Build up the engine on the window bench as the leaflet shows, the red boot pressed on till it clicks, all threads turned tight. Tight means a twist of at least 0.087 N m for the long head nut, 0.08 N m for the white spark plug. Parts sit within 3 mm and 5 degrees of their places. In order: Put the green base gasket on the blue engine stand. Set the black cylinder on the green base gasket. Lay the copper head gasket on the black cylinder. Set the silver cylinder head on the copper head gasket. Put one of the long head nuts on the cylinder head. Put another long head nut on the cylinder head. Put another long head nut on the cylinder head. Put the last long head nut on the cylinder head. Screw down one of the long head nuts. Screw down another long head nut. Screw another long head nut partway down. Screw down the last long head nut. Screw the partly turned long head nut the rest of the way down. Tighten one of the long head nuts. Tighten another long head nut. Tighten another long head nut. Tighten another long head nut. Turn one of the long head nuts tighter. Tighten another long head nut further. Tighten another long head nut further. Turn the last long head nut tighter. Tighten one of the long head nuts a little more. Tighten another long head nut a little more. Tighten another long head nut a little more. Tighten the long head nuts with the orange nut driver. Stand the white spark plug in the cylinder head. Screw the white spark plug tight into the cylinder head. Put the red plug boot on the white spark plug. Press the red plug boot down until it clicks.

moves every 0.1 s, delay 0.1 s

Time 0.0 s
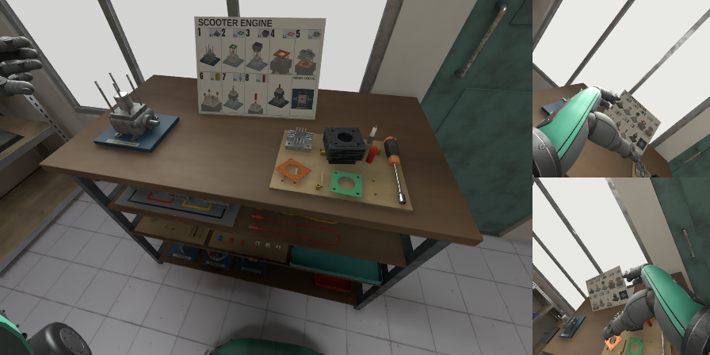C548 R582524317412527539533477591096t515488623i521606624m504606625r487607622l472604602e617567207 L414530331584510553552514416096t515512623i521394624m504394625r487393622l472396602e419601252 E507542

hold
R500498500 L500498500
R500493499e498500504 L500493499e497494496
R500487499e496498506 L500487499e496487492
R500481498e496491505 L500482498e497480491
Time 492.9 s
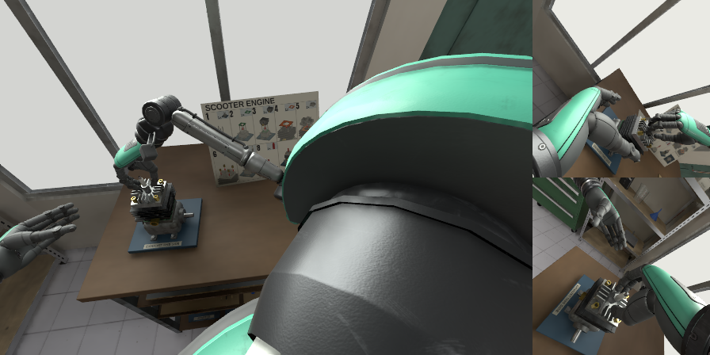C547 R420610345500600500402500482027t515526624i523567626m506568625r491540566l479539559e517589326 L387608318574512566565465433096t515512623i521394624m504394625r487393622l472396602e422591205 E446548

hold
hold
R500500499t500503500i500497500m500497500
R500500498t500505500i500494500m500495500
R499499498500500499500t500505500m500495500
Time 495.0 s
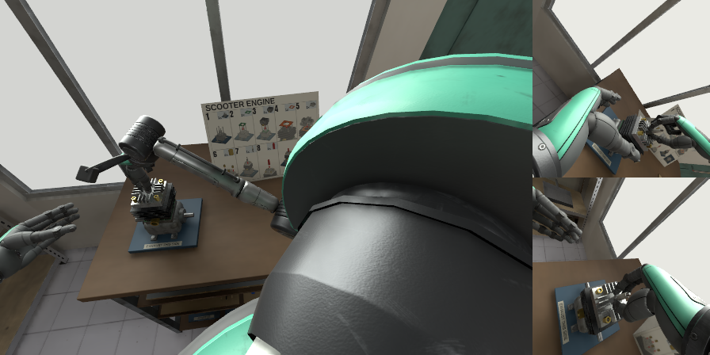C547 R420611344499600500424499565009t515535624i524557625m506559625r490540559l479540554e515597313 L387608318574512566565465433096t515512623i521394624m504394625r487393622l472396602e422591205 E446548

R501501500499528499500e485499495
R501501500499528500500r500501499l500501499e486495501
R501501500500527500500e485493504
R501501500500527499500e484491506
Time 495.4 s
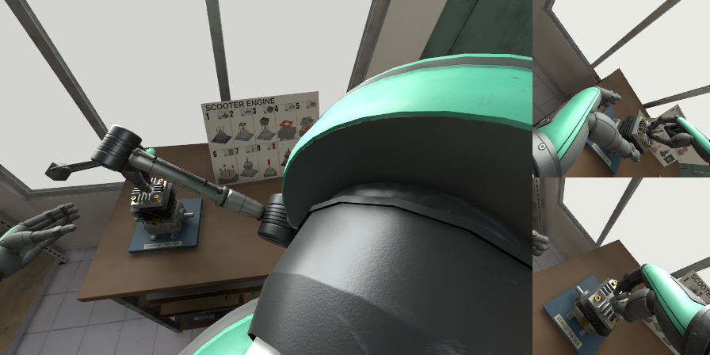C547 R420611344500600500457500590009t515534624i524557625m506559625r490541557l479541552e508597311 L387608318574512566565465433096t515512623i521394624m504394625r487393622l472396602e422591205 E446548

R501502500499527499500r500501499l500501499e483489508
R501502500499527500500
R501502500499525500500
R502502499499516499500
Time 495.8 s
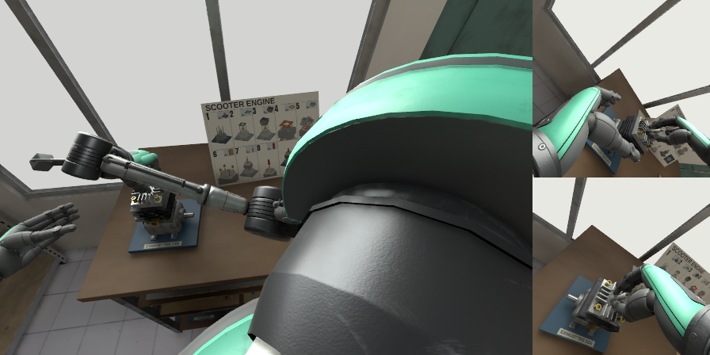C547 R419611344499600501496499600008t516534624i524557625m506558625r490542556l478542551e500593312 L387608318574512566565465433096t515512623i521394624m504394625r487393622l472396602e422591205 E446548

hold
hold
hold
R501499500500500500500
hold
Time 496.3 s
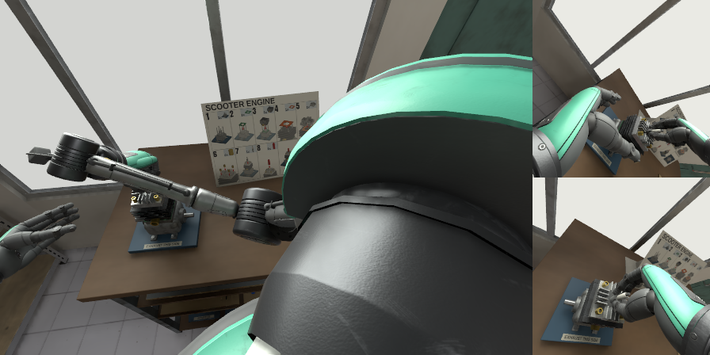C547 R420611344500600501511499599008t516534624i524557625m506558625r490542556l478542551e497592310 L387608318574512566565465433096t515512623i521394624m504394625r487393622l472396602e422591205 E446548

R501500500
hold
R501499500500500500500
hold
hold
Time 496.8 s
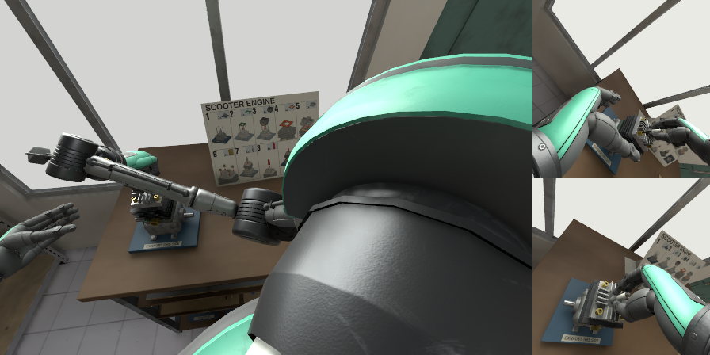C547 R419610344500600501512499599009t516534624i524557625m506558625r490542556l478542551e496592310 L387608318574512566565465433096t515512623i521394624m504394625r487393622l472396602e422591205 E446548

hold
Rt501511497i498493498m500495498r500501500
Rt500503499i500498499m500498499r500501500
Rt500499500i500501500m500501500r500499500
Rt500499500i500502500m500501500r500499500
Rt500499500i500502500m500502500
Rt500498500i500502500m500503500
Rt500495500i500506500m500505500r500500502l500499501
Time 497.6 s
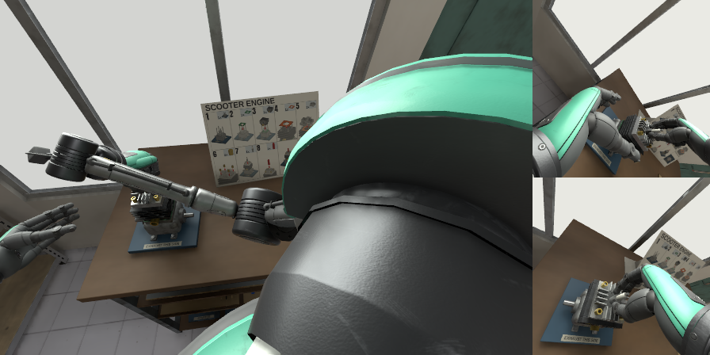C547 R419610344500600501512499599013t516532624i524560625m506560625r490542556l478542551e496592310 L387608318574512566565465433096t515512623i521394624m504394625r487393622l472396602e422591205 E446548

Rl500498504
Rt499498500m500503500r500499506l501497504
Rr500499504l501498505
Rl500500503
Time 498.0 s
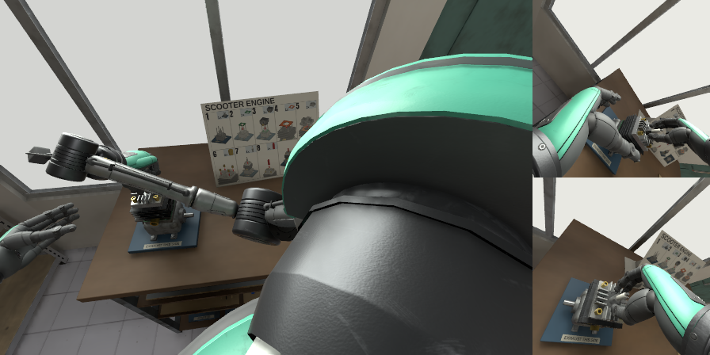C547 R419610344500600501512499599023t515528624i524565626m506565625r491541560l478539554e496592310 L387608318574512566565465433096t515512623i521394624m504394625r487393622l472396602e422591205 E446548

Ri499500500r499500502l500500503
R500500500500498500500l500500503
R501500500499493499500r500500502l501500502
R502499499499487499500r500500502l501500502
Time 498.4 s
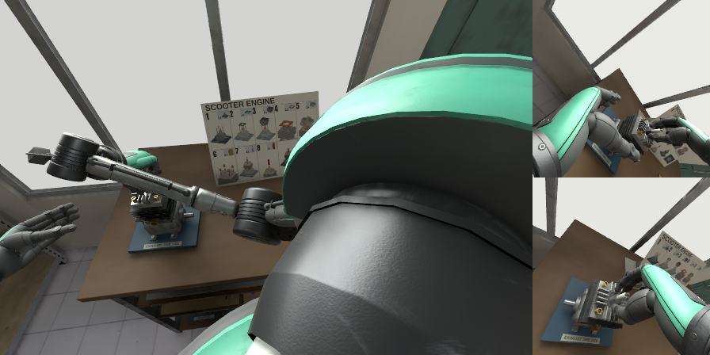C547 R419611344500600501509499600022t515528624i524566626m506565625r490541563l478539558e497592310 L387608318574512566565465433096t515512623i521394624m504394625r487393622l472396602e422591205 E446548

R502496500499479500500r500500502
R501494500500472501500r500500502
R501494501500467501500
R501494500500462500500
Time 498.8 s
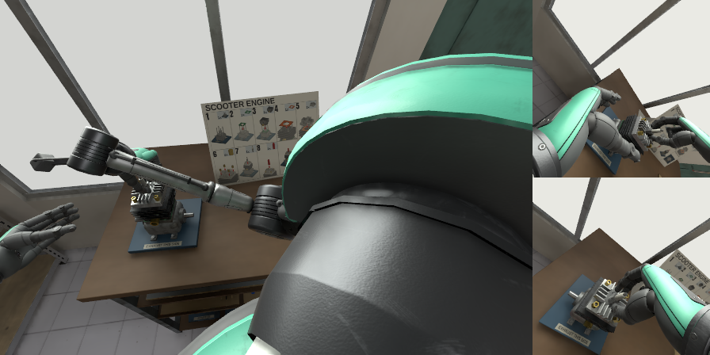C547 R420609344500600500475500597022t515528624i523566626m506565625r490541565l479539560e503593313 L387608318574512566565465433096t515512623i521394624m504394625r487393622l472396602e422591205 E446548

R500494500500459500500
R500496501501458501500e529494521
R500497501500458501500
R500499500500460501500
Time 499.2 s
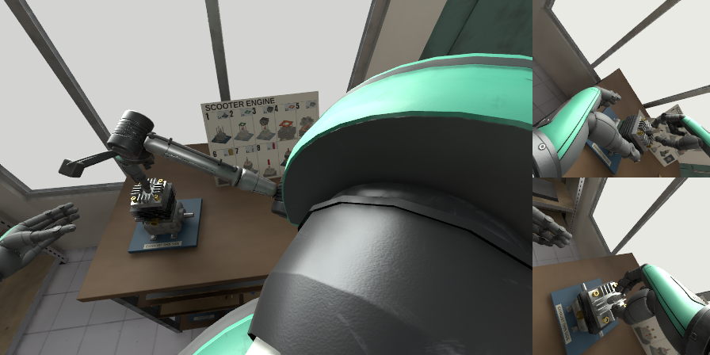C547 R420607344501600500424501565022t515528624i523566626m506565625r490541566l479539560e515592321 L387608318574512566565465433096t515512623i521394624m504394625r487393622l472396602e422591205 E446548

R500499501500465501500
R500500501500471501500
R500499500500479500500
R500499500500487500500
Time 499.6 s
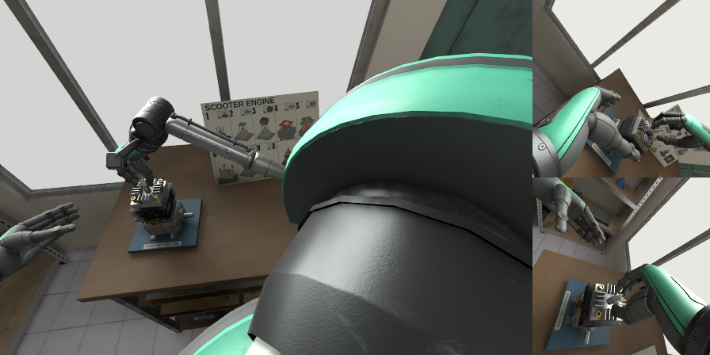C547 R420607344501600500402501521022t515528624i523566626m506565625r490541566l479539560e521588328 L387608318574512566565465433096t515512623i521394624m504394625r487393622l472396602e422591205 E446548

R500500500499494500500
hold
hold
R501499498i500499500
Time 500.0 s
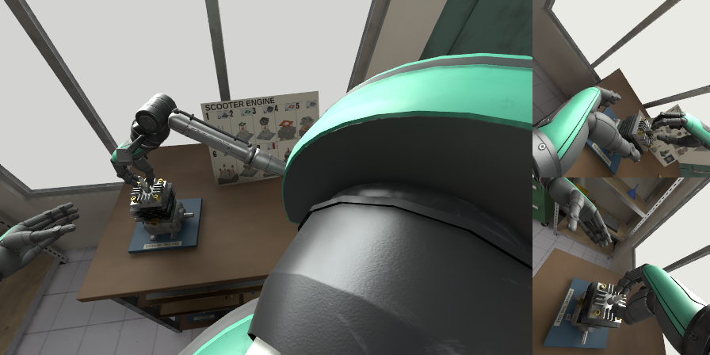C547 R420607344501600499401501512022t515528624i523566626m506565625r490541566l479539560e522587329 L387608318574512566565465433096t515512623i521394624m504394625r487393622l472396602e422591205 E446548

R504499489501500501500t500501500m500499500
R508498482
R508499492
R506499508
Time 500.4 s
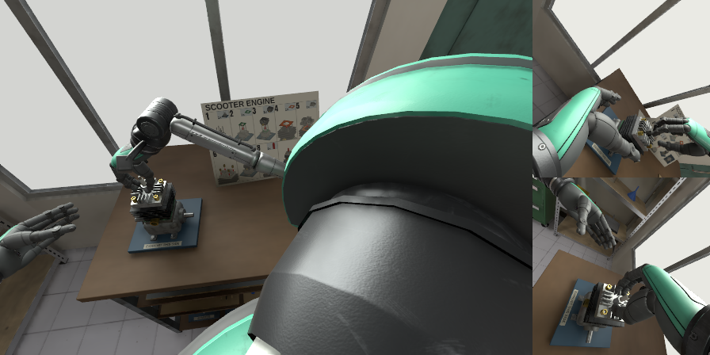C547 R422607339500600500401500512022t515529624i523565626m506566626r490541566l479539560e524588328 L387608318574512566565465433096t515512623i521394624m504394625r487393622l472396602e422591205 E446548

R505500518
R505500523m499496499
R504500524m499492498
R501500523m500494498
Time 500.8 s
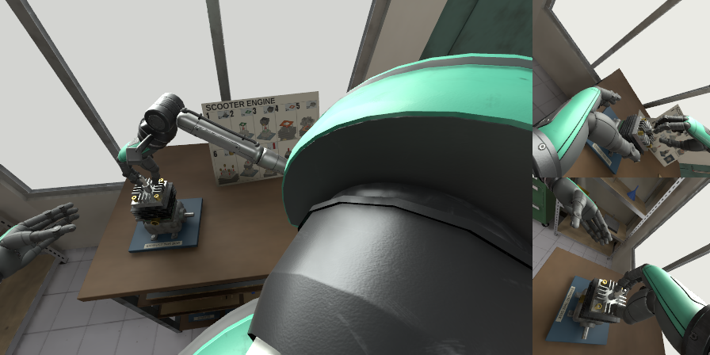C547 R424607345500600499401500512023t515529624i525568626m506566626r490541566l479539560e526587330 L387608318574512566565465433096t515512623i521394624m504394625r487393622l472396602e422591205 E446548

R488500513m500499499
R475500497i500497499m500501500
R479499487i500499500
R490499483
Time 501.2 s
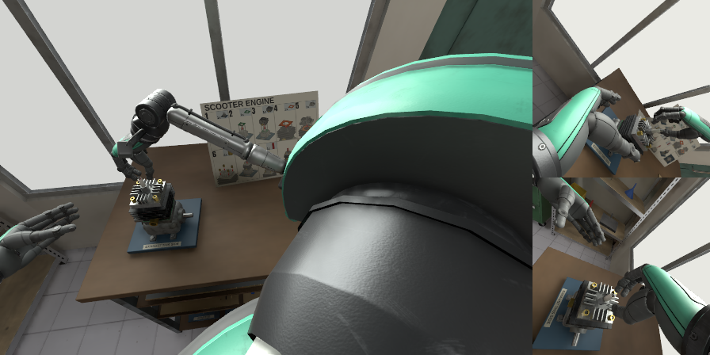C547 R417607348500600500401500512020t515529624i524564625m506564625r490541566l479539560e519586330 L387608318574512566565465433096t515512623i521394624m504394625r487393622l472396602e421591205 E446548

R497499483
R501500481t505502500
R512500480t509503500
R521499485t509506500
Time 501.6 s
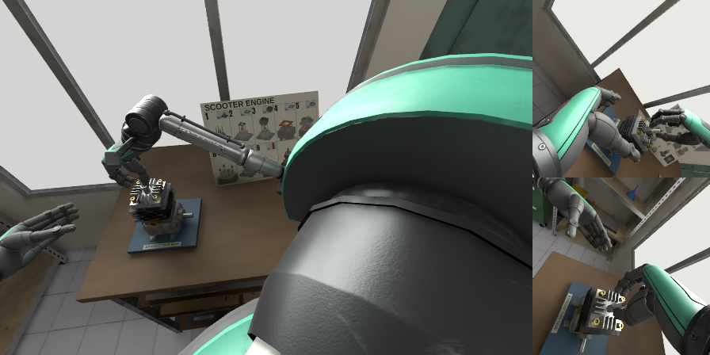C547 R417607341500600500401500512023t513526625i524564626m506564625r490541566l479539560e518587328 L386608318574512566565465433096t515512623i521394624m504394625r487393622l472396602e421591204 E446548

R519499499t502502500
R510500512t499500500
R505500519
R504501524
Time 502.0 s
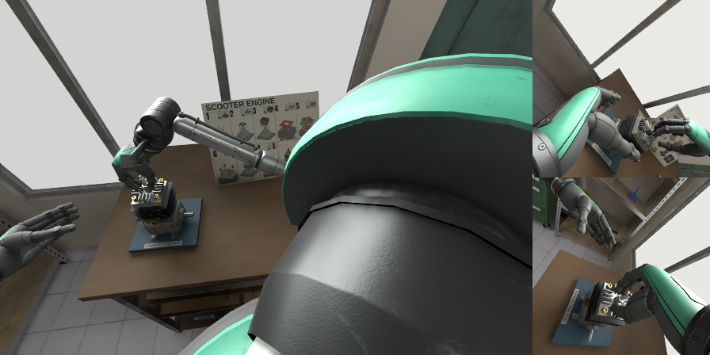C547 R423607341499600500401499512022t516529624i524564626m508568626r490541566l479539560e525588329 L387607318574512566565465433096t515512623i521394624m504394625r487393622l472396602e422591206 E446548

R504501525m498493498
R501500522m499495499
R489500512i498494498m500499500
R475500497
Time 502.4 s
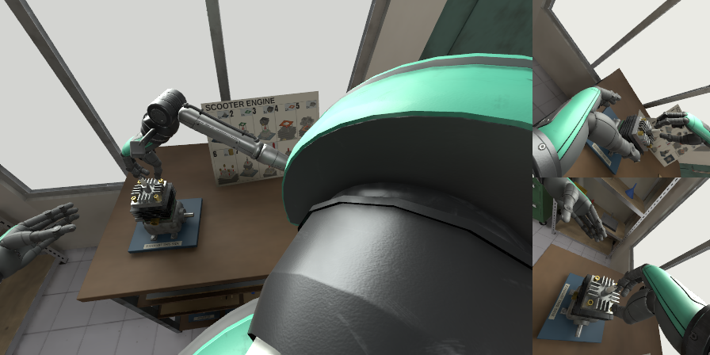C547 R423607350500600500401500512020t515529624i524565626m506564625r490541566l479539560e525586330 L387608318574512566565465433096t515512623i521394624m504394625r487393622l472396602e422591205 E446548

R478499487
R490499484i500501500
R498499483
R501500481
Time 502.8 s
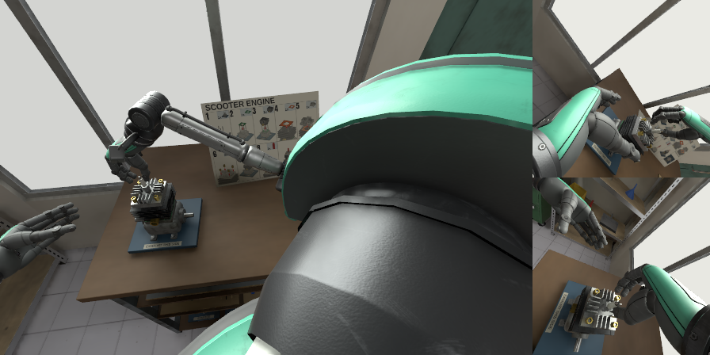C547 R416607346500600501401500513022t509527624i524564625m506564625r490541566l479539560e518586330 L387608318574512566565465433096t515512623i521394624m504394625r487393622l472396602e422591205 E446548

R512500480t509503500
R521499485t509506499
R519500499t502502500
R510500511t499500500
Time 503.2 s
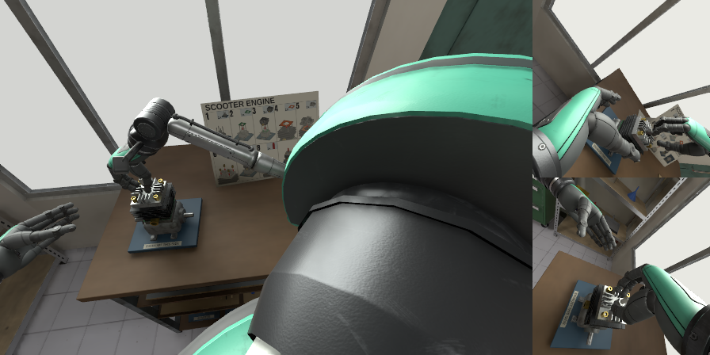C547 R422607339500600500401499512020t517529624i524565625m506564625r490541566l479539560e523588329 L387608318574512566565465433096t515512623i521394624m504394625r487393622l472396602e422591205 E446548

R505500519
R504501524
R504501526m498493498
R501500522m499495498
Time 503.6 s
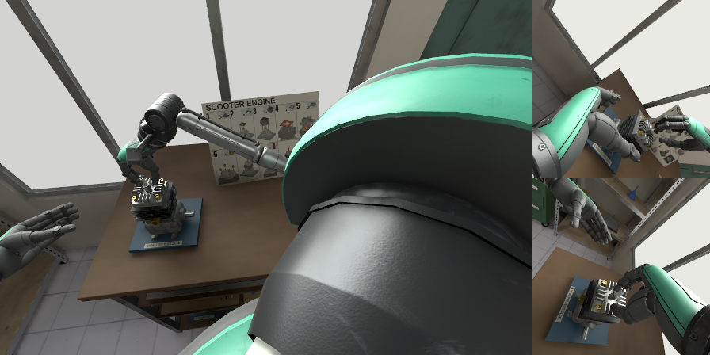C547 R423607345500600499401500512023t515529624i525568626m506566626r490541566l479539560e526587330 L387608318574512566565465433096t515512623i521394624m504394625r487393622l472396602e422591205 E446548

R489500511i498494499m500499499
R475499496m500501500
R478499487i500499500
R489500484
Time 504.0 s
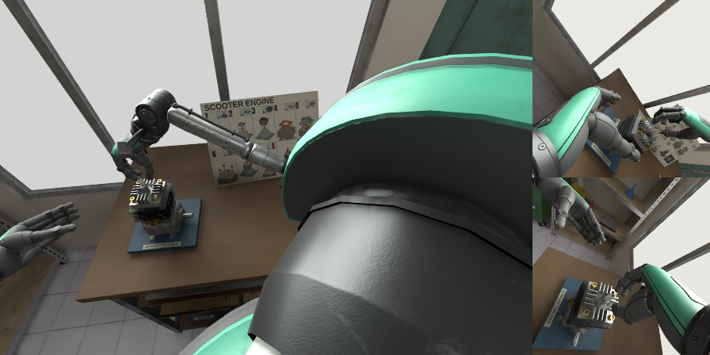C547 R417607348500600500401500512020t515529624i523565625m506564625r490541566l479539560e519585330 L386607318574512566565465433096t515512623i521394624m504394625r487393622l472396602e421591205 E446548

R497500483
R502500481
R512500480t509503500
R521499484t510506500
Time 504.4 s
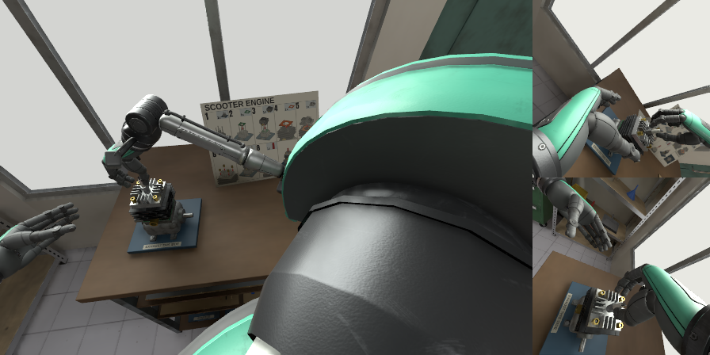C547 R417607341500600500401500512023t512526624i524564625m506565625r490541566l479539560e518587328 L386608318574512566565465433096t515512623i521394624m504394625r487393622l472396602e421591204 E446548

R519499498t503502500
R510500511t499500500
R505500519t498499500
R504501524m500497500
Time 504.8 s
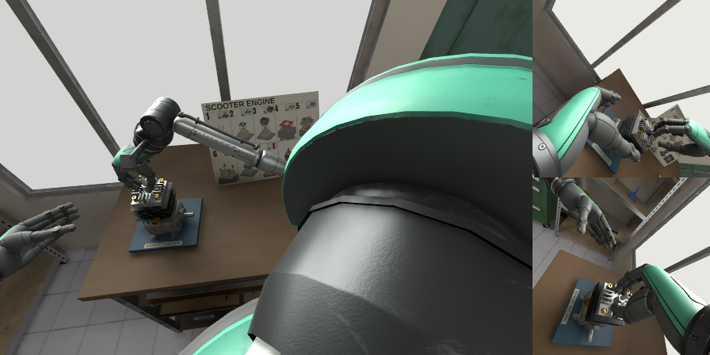C547 R423607341499600500401499512022t516529624i524564625m507569626r490541566l479539560e525588330 L387607318574512566565465433096t515512623i521394624m504394625r487393622l472396602e422591206 E446548

R504501525
R501500522m500495499
R489500512m500499499
R475500497
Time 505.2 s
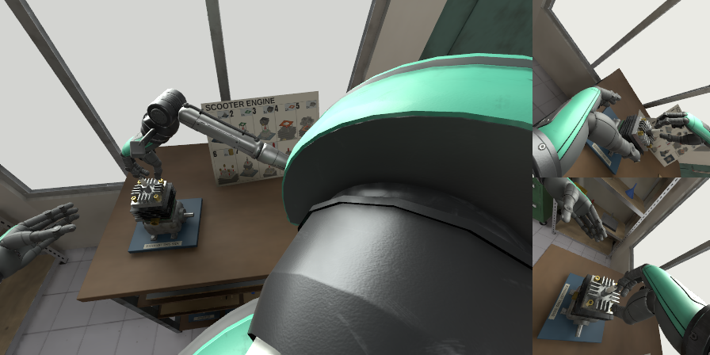C547 R423607350500600500401500512021t515529624i524565625m506564625r490541566l479539560e525586331 L387608318574512566565465433096t515512623i521394624m504394625r487393622l472396602e422591205 E446548

R478500488m500501500
R490499484
R498499482
R500500482
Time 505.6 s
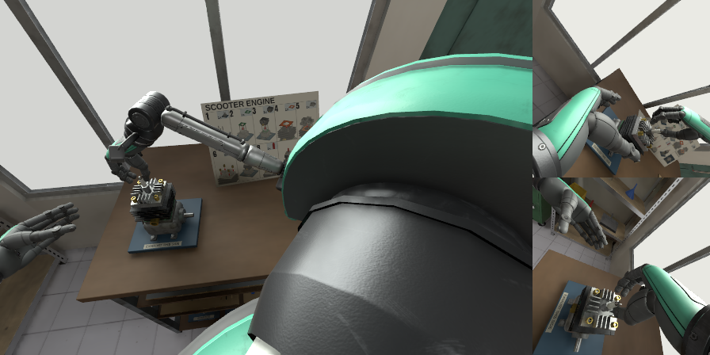C547 R416607345500600501401500513022t509527624i524564625m506564625r490541566l479539560e519586330 L387608318574512566565465433096t515512623i521394624m504394625r487393622l472396602e422591205 E446548

R506499490t509503500
R511499501t508507499
R509500506t502502500
R505500506t499500500
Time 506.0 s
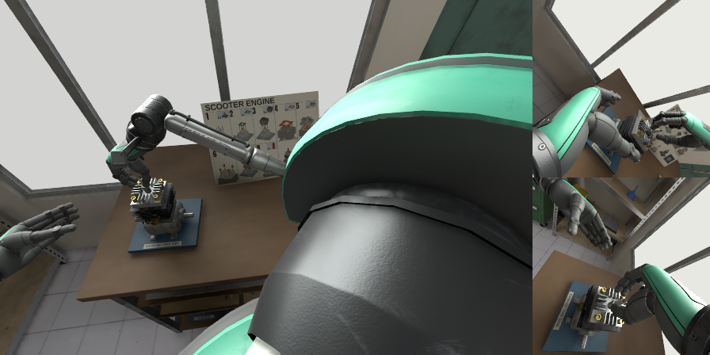C547 R419607343500600500401500513020t517529624i524564625m506564625r490541566l479539560e521587330 L387607318574512566565465433096t515512623i521394624m504394625r487393622l472396602e422591205 E446548

R502500504
R501500502
hold
hold
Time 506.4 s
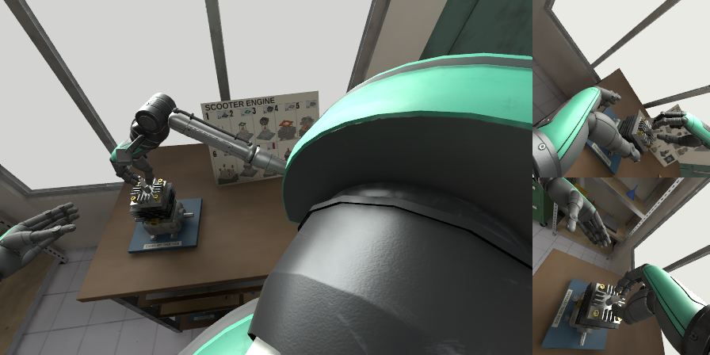C547 R420607344500600500401500512021t515529624i524564625m506564625r490541566l479539560e522586329 L387608318574512566565465433096t515512623i521394624m504394625r487393622l472396602e421591205 E446548

R505499488
R509500480
R509500491
R507500507
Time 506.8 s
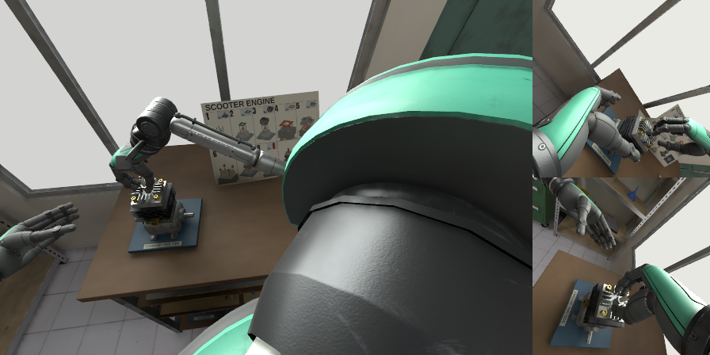C547 R422607339500600500401500512021t515529624i524564625m506566625r490541566l479539560e524588329 L387608318574512566565465433096t515512623i521394624m504394625r487393622l472396602e422591205 E446548

R505500517
R504500523m499496499
R504500524m498492498
R501500522m499494498
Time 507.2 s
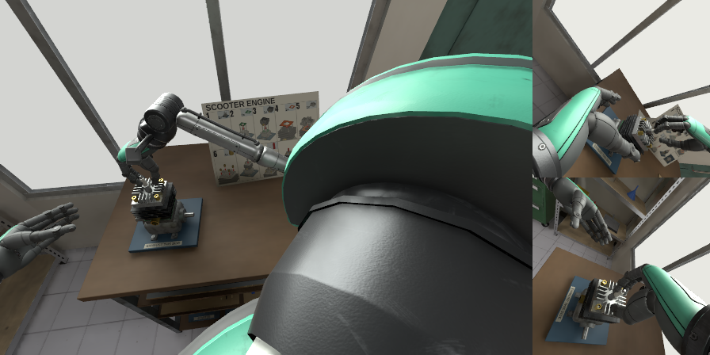C547 R423607345500600499401500512023t515529624i525567626m507566626r490541566l479539560e526587330 L387608318574512566565465433096t515512623i521394624m504394625r487393622l472396602e422591205 E446548

R489500512m500499499
R475500497m500501500
R479499488
R490499484m500501501
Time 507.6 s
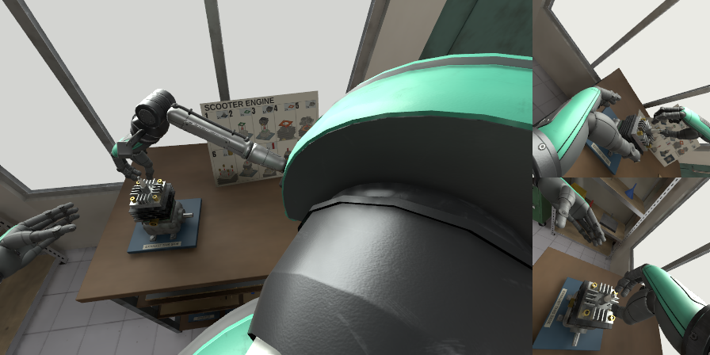C547 R417607348500600500401500512020t515529624i524565625m506564625r490541566l479539560e520585330 L386608318574512566565465433096t515512623i521394624m504394625r487393622l472396602e421591205 E446548

R497500482
R501500481
R512500480t509504500
R521499485t508506500
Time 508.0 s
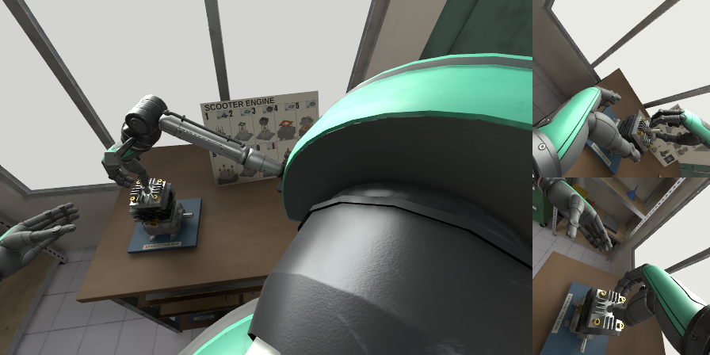C547 R417607341500600500401500512023t513526624i524564625m506565625r490541566l479539560e518586329 L386608318574512566565465433096t515512623i521394624m504394625r487393622l472396602e421591205 E446548

R519500499t502502500e517503498
R510500512t499500500
R505500518
R504500524
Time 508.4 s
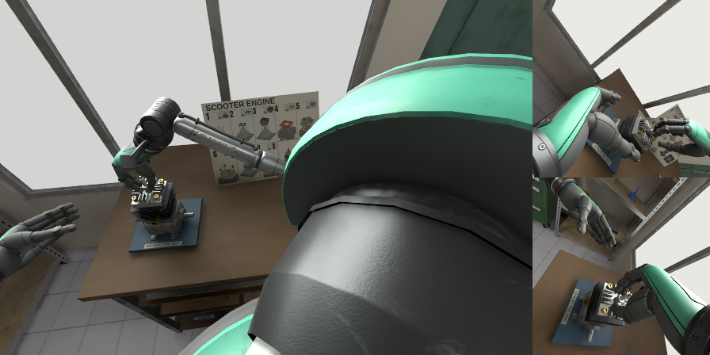C547 R423607341499600500401499512022t516529624i524564625m507568626r490541566l479539560e525588329 L387608318574512566565465433096t515512623i521394624m504394625r487393622l472396602e422591206 E446548

R504501526m499493498
R501500522m500494498
R489500512m500499499
R475500497
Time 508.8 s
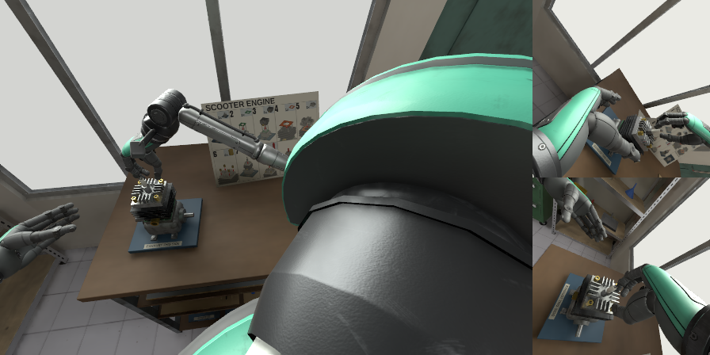C547 R423607350500600500401500513020t515529624i524565625m506563625r490541566l479539560e525586330 L387608318574512566565465433096t515512623i521394624m504394625r487393622l472396602e422591205 E446548

R478499487
R489499483
R497499483
R502500481t505502500
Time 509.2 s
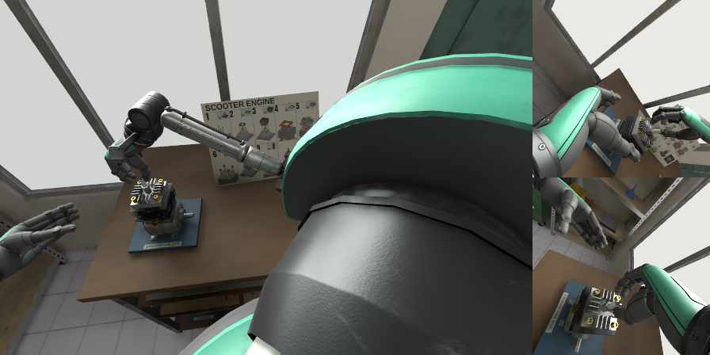C547 R416607345500600501401500513023t508527624i524564625m506564625r490541566l479539560e518586329 L387608318574512566565465433096t515512623i521394624m504394625r487393622l472396602e422591205 E446548

R512500480t509503500
R521499485t509506500m500500501
R518499498t502502500
R510500511
